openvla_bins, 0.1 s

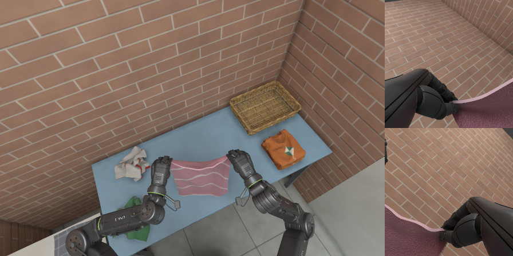R 140 105 836, -34 -31 89, -33 -85 -41, 0, tips 13 32 105, 17 41 105, 5 42 107, -10 39 103, -23 40 92. L -88 124 845, 17 -40 90, -4 91 41, 0, tips 13 -32 105, 19 -41 105, 5 -41 107, -10 -38 102, -23 -40 92. Base. Camera 1328, -7 -52 -85

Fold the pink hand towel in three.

128 128 128 128 128 128 0 128 128 128 128 128 128 128 128 128 128 128 128 128 128 128 128 128 128 128 128 128 0 128 128 128 128 128 128 128 128 128 128 128 128 128 128 128 128 128 128
